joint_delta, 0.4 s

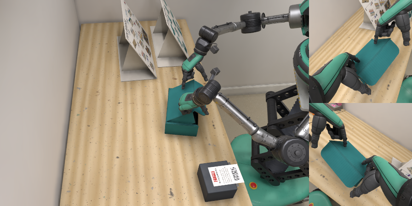R joints 70 13 -63 81 61 -76 36, 521 89 145, -31 14 -94, 85 48 -21, 66, tips 15 -8 124, 15 102 125, 6 43 74, -10 40 66, -22 39 60. L joints 36 46 -17 101 66 -87 15, 503 248 144, -27 -23 -93, -94 27 20, 65, tips 15 9 124, 15 -99 126, 6 -43 74, -10 -40 66, -21 -39 60. Torso joints 270. Base. Camera 499 1038 1001, 14 -67 -73, -97 -23 2

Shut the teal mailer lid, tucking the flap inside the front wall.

R467511520523478525597501t500500500i500500500m500500500r500500499l500500500 L461494533510500528582496t500500500i500507502m500500500r500499499l500500499 B500500500
